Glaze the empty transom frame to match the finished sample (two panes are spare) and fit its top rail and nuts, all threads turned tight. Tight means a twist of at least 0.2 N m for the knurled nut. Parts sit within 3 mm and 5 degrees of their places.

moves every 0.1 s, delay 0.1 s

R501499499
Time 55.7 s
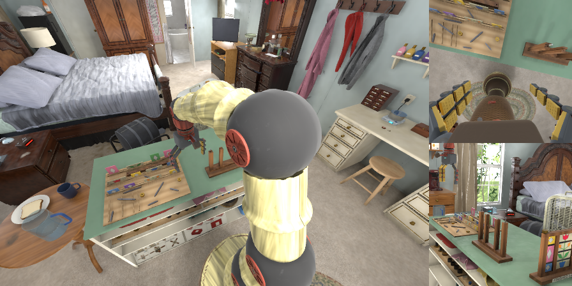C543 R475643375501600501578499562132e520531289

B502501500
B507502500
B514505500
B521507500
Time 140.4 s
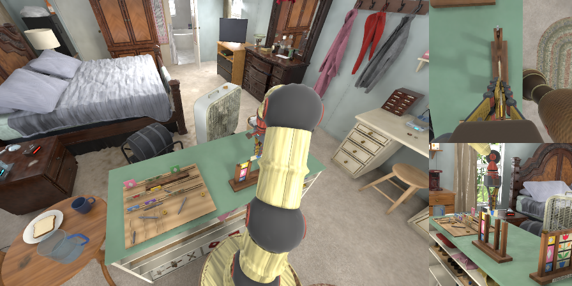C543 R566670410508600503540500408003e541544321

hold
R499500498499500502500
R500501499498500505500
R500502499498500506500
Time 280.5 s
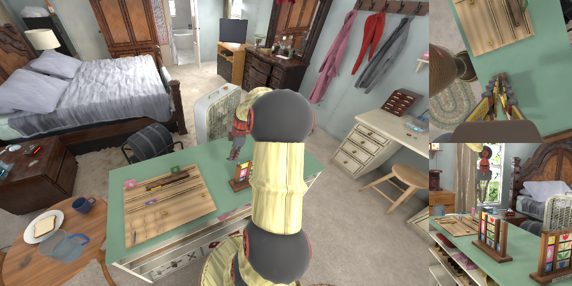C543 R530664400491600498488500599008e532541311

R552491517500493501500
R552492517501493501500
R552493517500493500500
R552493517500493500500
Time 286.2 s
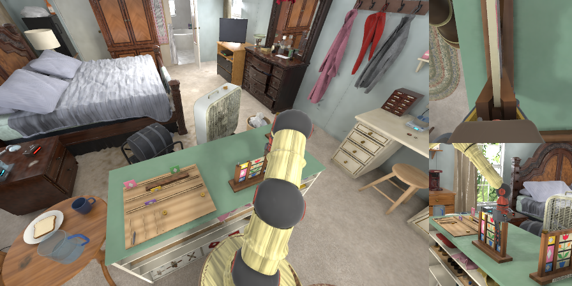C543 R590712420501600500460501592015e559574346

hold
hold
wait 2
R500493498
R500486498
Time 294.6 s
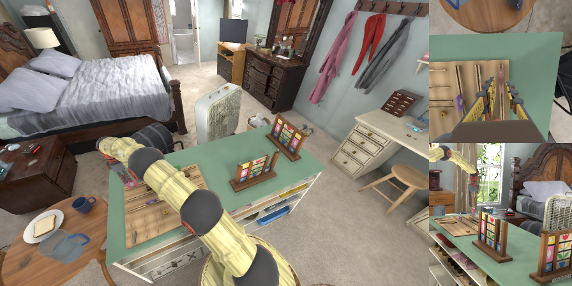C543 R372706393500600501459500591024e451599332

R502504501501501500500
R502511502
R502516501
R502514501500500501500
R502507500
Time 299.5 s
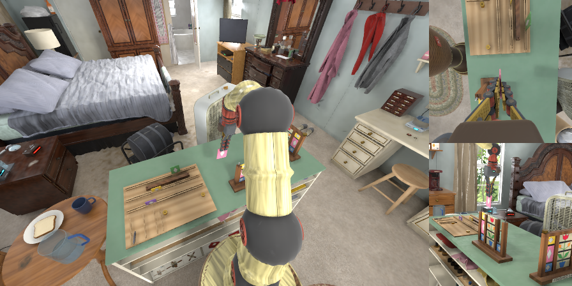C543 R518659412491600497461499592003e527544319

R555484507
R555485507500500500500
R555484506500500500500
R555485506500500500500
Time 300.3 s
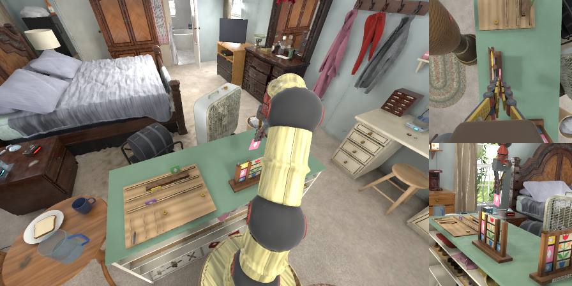C543 R565647418488599494460500592003e544547324

R552489505500500500500
R548494504500500500500
R538505504500500500500
R528517503
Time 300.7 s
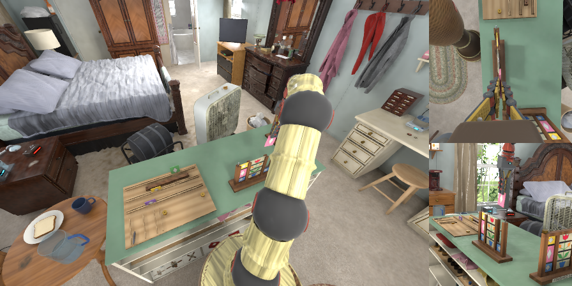C543 R586644421487599494461500592003e553551329

R516526501
R507527499
R501522498
R500513498
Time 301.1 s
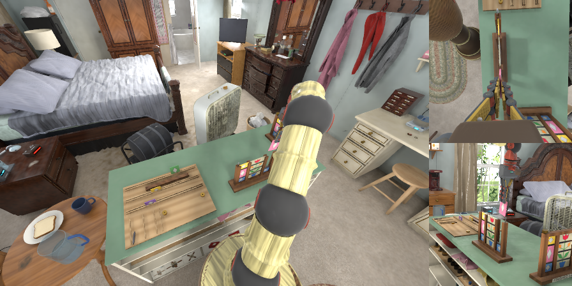C543 R592655422487599494460501592003e558556333

R500505498
hold
hold
hold
hold
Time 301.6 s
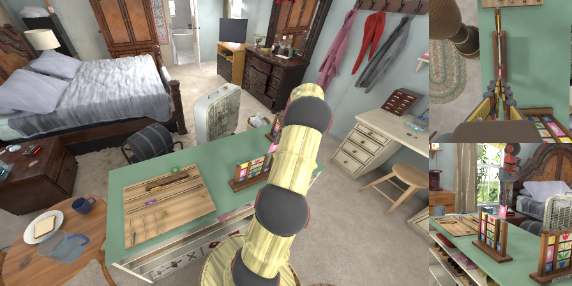C543 R593658422487599494460501592003e559557334

hold
R498499498
R497499497
R498498497
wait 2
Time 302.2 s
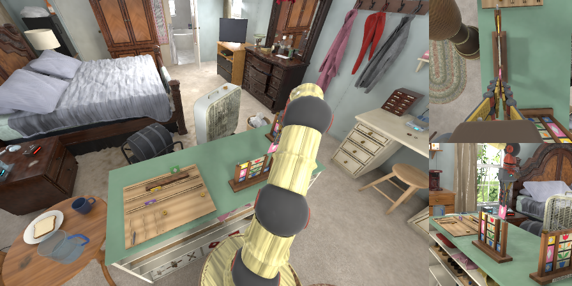C543 R592658421488599494460501592003e558557334

hold
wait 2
R500504498
R501509498
R501510498
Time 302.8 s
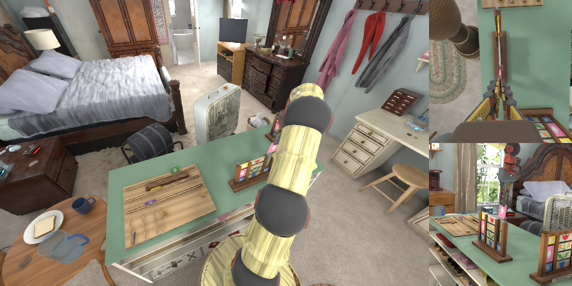C543 R592658421487599494460501592003e559557334

R500506499
R500502499
hold
R498499497502500496500
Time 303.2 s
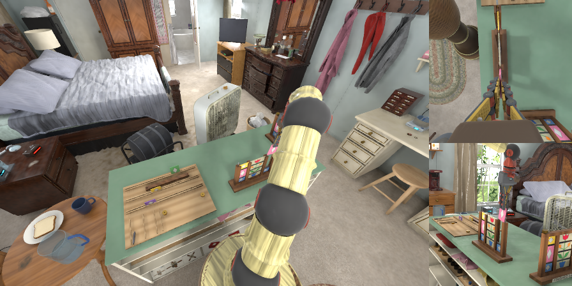C543 R592662421487599494460501592003e559558335

R495501496504500492500
R494502495504500490500
R495504495503500491500
R497509497
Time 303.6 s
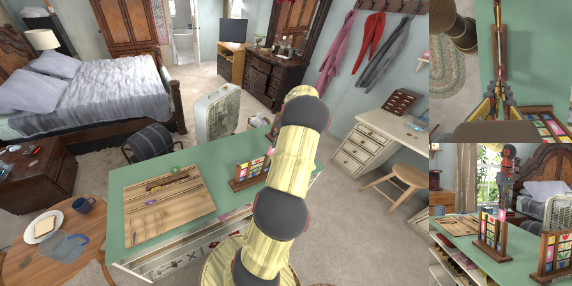C543 R591663421497600498460501592003e555555332

R499516498
R500526499
R500534498
R500539498
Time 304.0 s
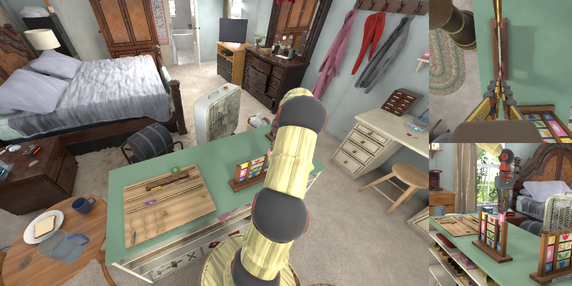C543 R590671421500600499460501592003e554556333

R500540498
R500534499
R501527499
R501518499
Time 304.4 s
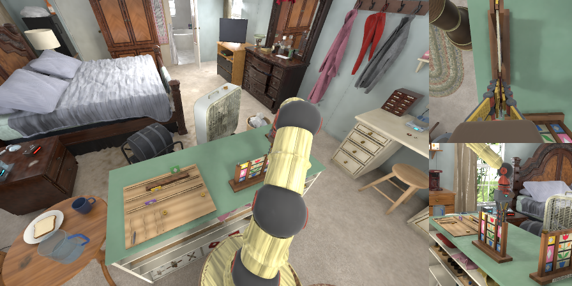C543 R590688420501600499460501592003e556562338

R501513498
R501506499
hold
R501498499
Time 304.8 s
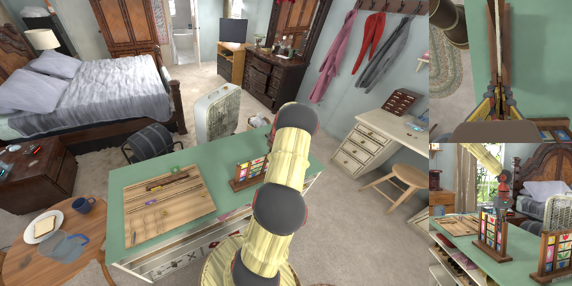C543 R590694420501600499460501592003e557565340

hold
R501498499501501499518
hold
R501498499500500500500
hold
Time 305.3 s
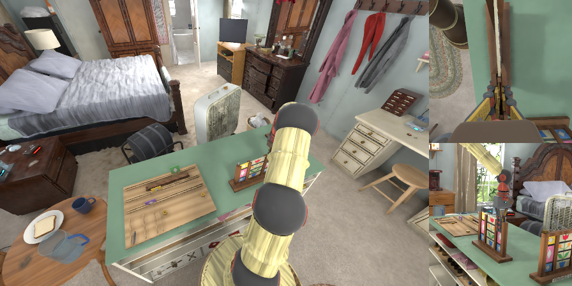C543 R590694421501600500461501592003e557565340

hold
hold
hold
hold
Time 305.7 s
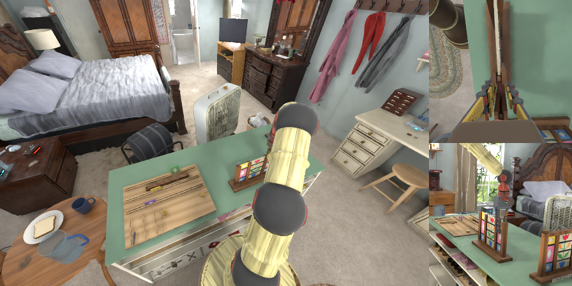C543 R590695420501600499461501592024e557565340

hold
hold
R499493498500500500540
R499487498500500500540
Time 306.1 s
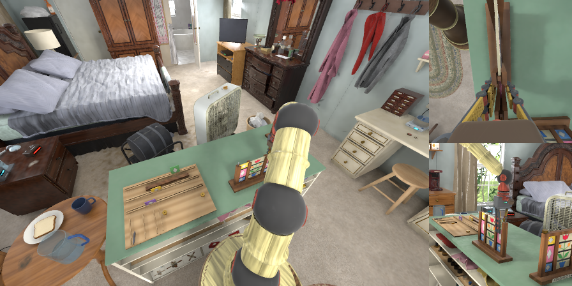C543 R590694420501600499461501592024e557565340

R500476498501500500540
R500468498500500500540
R500457498500500500540
R499449499500500500540
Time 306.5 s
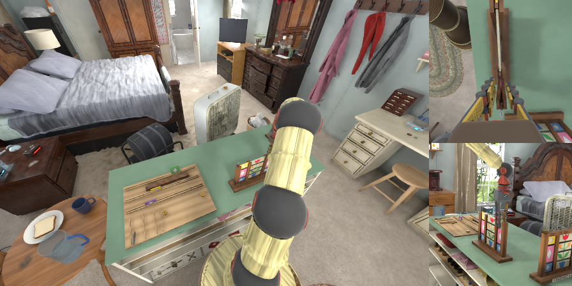C543 R590684420501600500461501592028e556561336

R499444499500500500540
R499443498500500500534
R500442498
R499442498
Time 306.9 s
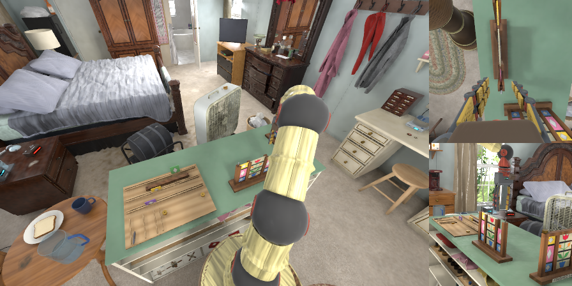C543 R590661420501600500461500592061e553553329

R496448497
R492455495
R485468491
R477481486
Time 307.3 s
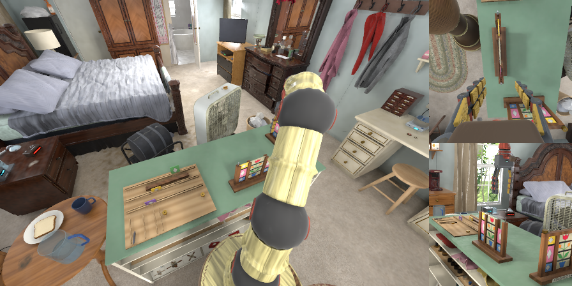C543 R587640419502600500461500592073e550547323

R467497481
R460508477
R456516475499500501500
R455519474
